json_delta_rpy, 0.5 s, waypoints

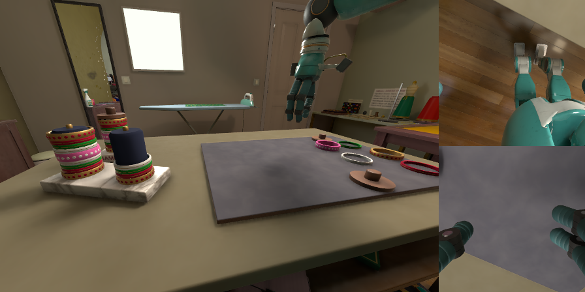R 401 -482 134, 1 1 -100, -18 98 1, 72, tips 0 -45 146, 12 44 147, -12 44 147. L 328 179 304, 0 0 -100, 0 -100 0, 126, tips 0 75 145, 12 -74 147, -12 -74 147. Base. Head -34 20. Camera 180 -52 191, 78 -53 -34, -56 -83 0

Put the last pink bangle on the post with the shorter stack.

{"right": {"position": {"x": -35.5, "y": -150.8, "z": -76.0}, "rotation": {"roll": -0.1, "pitch": -0.3, "yaw": -6.6}, "index": {"index_x": 0.0, "index_y": 0.4, "index_z": 0.1}, "middle": {"middle_x": 0.0, "middle_y": 0.8, "middle_z": 0.0}}, "base": {"forward": 0.0, "left": 0.1, "turn_left": 0.0}, "head": {"pan": 0.2, "tilt": -0.1}}
